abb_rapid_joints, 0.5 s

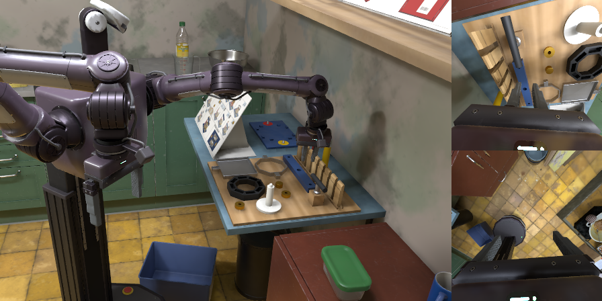R joints -5 143 24 108 -81 54 128, 406 -312 337, 0 0 -100, 0 -100 0, 110. L joints 111 -5 116 62 70 44 -32, 566 455 157, -14 24 -96, -88 -47 1, 23. Torso joints 719. Base. Camera 937 -839 842, -42 78 -46, 87 50 5
T_ROB_R: MoveAbsJ [-5.2,143.1,24.4,108.2,-80.7,53.8,127.8], vmax, fine, tool0;
T_ROB_R: g_MoveTo 110.0;
T_ROB_L: MoveAbsJ [111.3,-5.4,115.9,61.5,70.1,44.1,-31.6], vmax, fine, tool0;
T_ROB_L: g_MoveTo 22.6;
Set_torso [718.6];
Set_base [0.0,0.0,0.0];

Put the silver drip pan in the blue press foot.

T_ROB_R: MoveAbsJ [-5.2,143.2,24.4,108.1,-80.7,54.0,127.7], vmax, fine, tool0;
T_ROB_L: MoveAbsJ [119.6,-10.9,117.2,93.9,66.3,36.3,-5.3], vmax, fine, tool0;
T_ROB_L: g_MoveTo 16.4;
Set_base [0.0,-0.1,0.0];
